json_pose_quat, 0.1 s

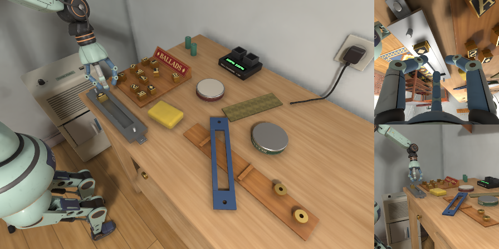R 371 -32 1064, -1 -36 -93, 75 -62 23, 38, tips 0 -29 147, 24 14 147, -22 13 146. Base. Camera 270 -696 1577, 36 52 -78, 82 -57 0
{"arm": {"position": [0.371, -0.032, 1.064], "rotation": [0.164, 0.898, 0.401, -0.076], "gripper": 0.038, "thumb": [0.000, -0.029, 0.147], "index": [0.024, 0.014, 0.147], "middle": [-0.022, 0.013, 0.146]}, "base": [0.000, 0.000, 0.000]}

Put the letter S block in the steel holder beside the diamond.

{"arm": {"position": [0.398, -0.040, 1.067], "rotation": [0.122, 0.955, 0.261, -0.077], "gripper": 0.040, "thumb": [0.000, -0.028, 0.147], "index": [0.023, 0.014, 0.147], "middle": [-0.023, 0.013, 0.146]}}
